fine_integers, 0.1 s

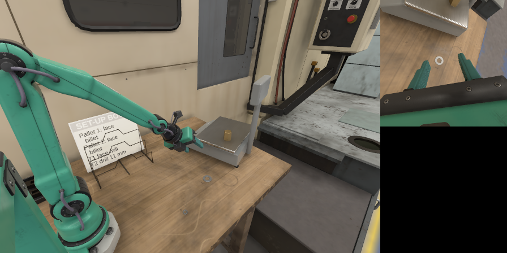R 426 -14 191, 69 -2 -72, 49 -72 49, 59. Camera 39 -451 613, 56 67 -49, 76 -65 0
42606,-1370,19089,24802,9811,9856,5900

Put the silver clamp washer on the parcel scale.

45370,-3029,13086,27807,3064,11158,5900
